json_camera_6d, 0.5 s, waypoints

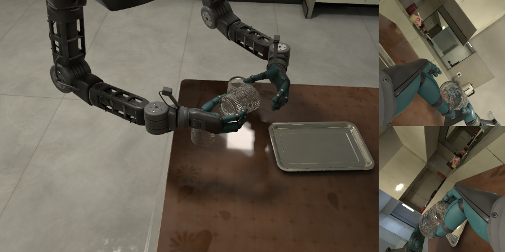R 129 -57 972, 80 -43 41, 60 57 -56, 66, tips 15 1 125, 21 81 126, 4 82 125, -13 76 121. L 213 -105 1022, -80 43 -42, -60 -57 56, 96, tips 15 11 123, 21 -105 124, 4 -105 125, -13 -106 122. Base. Camera 1623, 0 -69 -72
{"right": {"position": [0.129, -0.057, 0.972], "rotation": [-0.010, -0.698, -0.716, 0.598, 0.570, -0.564], "gripper": 0.066, "thumb": [0.015, 0.001, 0.125], "index": [0.021, 0.081, 0.126], "middle": [0.004, 0.082, 0.125], "ring": [-0.013, 0.076, 0.121]}, "left": {"position": [0.213, -0.105, 1.022], "rotation": [0.003, -0.698, -0.716, -0.603, -0.572, 0.555], "gripper": 0.096, "thumb": [0.015, 0.011, 0.123], "index": [0.021, -0.105, 0.124], "middle": [0.004, -0.105, 0.125], "ring": [-0.013, -0.106, 0.122]}, "base": [0.000, 0.000, 0.000]}

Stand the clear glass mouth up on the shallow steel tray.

{"right": {"position": [0.128, -0.057, 0.972], "rotation": [-0.010, -0.698, -0.716, 0.597, 0.570, -0.564], "gripper": 0.051, "thumb": [0.016, 0.029, 0.124], "index": [0.020, 0.065, 0.123], "middle": [0.005, 0.072, 0.123], "ring": [-0.012, 0.074, 0.121]}, "left": {"position": [0.169, -0.080, 1.001], "rotation": [0.020, -0.704, -0.710, -0.610, -0.571, 0.549], "gripper": 0.096, "thumb": [0.015, 0.011, 0.123], "index": [0.021, -0.105, 0.124], "middle": [0.004, -0.105, 0.125], "ring": [-0.013, -0.106, 0.122]}, "base": [0.000, 0.000, 0.000]}
